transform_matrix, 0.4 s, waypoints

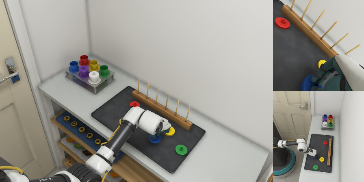R 634 -302 912, 0 0 -100, 100 -1 0, 6, tips 15 35 124, 24 56 126, 6 57 125, -10 40 63, -21 39 57. Base. Camera -35 -547 1815, 65 35 -67, 51 -86 5
matrix: 0.006 1.000 0.000 0.634 1.000 -0.006 -0.001 -0.302 -0.001 0.000 -1.000 0.912; gripper: 0.006; thumb: 0.015 0.035 0.124; index: 0.024 0.056 0.126; middle: 0.006 0.057 0.125; ring: -0.010 0.040 0.063; little: -0.021 0.039 0.057
base: 0.000 0.000 0.000

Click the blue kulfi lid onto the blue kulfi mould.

matrix: 0.005 1.000 0.000 0.656 1.000 -0.005 0.000 -0.294 0.000 0.000 -1.000 0.993; gripper: 0.000; thumb: 0.017 0.049 0.120; index: 0.022 0.047 0.123; middle: 0.005 0.050 0.122; ring: -0.010 0.041 0.058; little: -0.021 0.039 0.053
